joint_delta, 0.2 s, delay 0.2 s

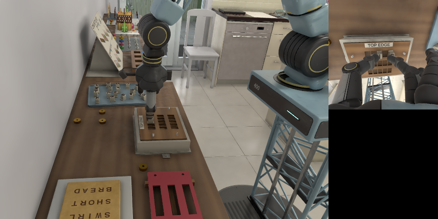R joints 1 25 -4 126 -10 30 102, 567 -72 98, -1 -12 -99, -14 -98 12, 21, tips 0 -24 176, 30 114 165, 0 21 178, -30 114 165. Torso joints 531. Base. Camera 728 715 545, -23 -84 -48, -97 23 7

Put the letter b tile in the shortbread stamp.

R564538463417547559571502t500499500i500510492m500500500r500510492 B500500500
